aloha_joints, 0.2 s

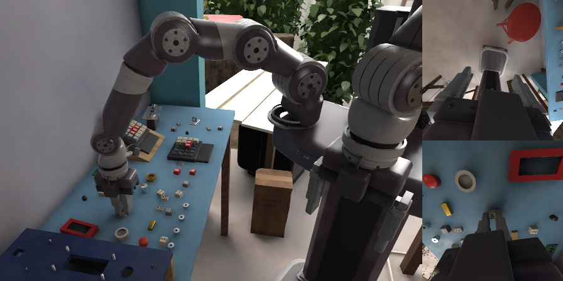R joints 34 56 13 79 1 32 -69, 448 -445 18, 0 1 -100, 56 -83 -1, 17. L joints -26 2 16 118 0 44 26, 332 56 250, 0 0 -100, 0 -100 0, 94. Torso joints 740. Base. Camera 690 123 585, -61 -59 -53, -69 72 -1
[-0.454, 0.035, 0.275, 2.056, 0.000, 0.776, 0.454, 1.00, 0.587, 0.986, 0.222, 1.384, 0.012, 0.552, -1.196, 0.18, 0.740, 0.000, 0.000, 0.000]

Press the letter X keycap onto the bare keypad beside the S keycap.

[-0.454, 0.036, 0.275, 2.055, 0.000, 0.777, 0.454, 1.00, 0.587, 0.987, 0.222, 1.383, 0.012, 0.552, -1.196, 0.13, 0.740, 0.000, 0.000, 0.000]
